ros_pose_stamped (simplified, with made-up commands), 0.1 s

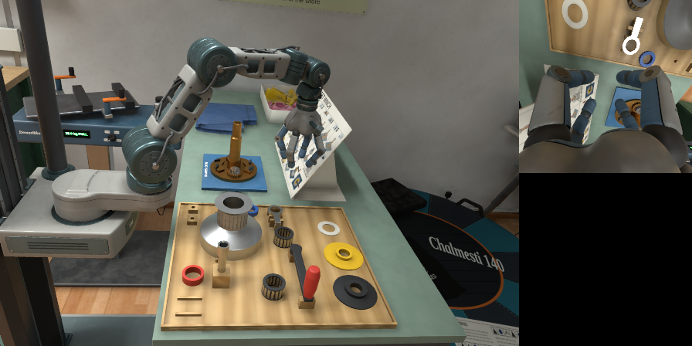R 630 159 1020, -1 -1 -100, -84 55 1, 58, tips 0 -39 157, 38 0 157, 0 39 157, -38 0 157. Base. Camera 374 -851 1550, 13 86 -50, 99 -9 10
pose: {position: {x: 0.6300, y: 0.1590, z: 1.0202}, orientation: {x: 0.476, y: -0.880, z: 0.000, w: 0.006}}
gripper: {position: 0.0581}
thumb: {thumb_x: 0.0000, thumb_y: -0.0386, thumb_z: 0.1572}
index: {index_x: 0.0380, index_y: 0.0000, index_z: 0.1571}
middle: {middle_x: 0.0000, middle_y: 0.0385, middle_z: 0.1568}
ring: {ring_x: -0.0384, ring_y: 0.0000, ring_z: 0.1572}
base: {forward: 0.0000, left: 0.0000, turn_left: 0.000}

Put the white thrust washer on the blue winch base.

pose: {position: {x: 0.6567, y: 0.1160, z: 0.9930}, orientation: {x: 0.449, y: -0.894, z: 0.001, w: 0.000}}
gripper: {position: 0.0579}
index: {index_x: 0.0381, index_y: 0.0000, index_z: 0.1570}
middle: {middle_x: 0.0000, middle_y: 0.0386, middle_z: 0.1568}
ring: {ring_x: -0.0385, ring_y: 0.0000, ring_z: 0.1572}
base: {forward: 0.0002, left: 0.0000, turn_left: 0.000}
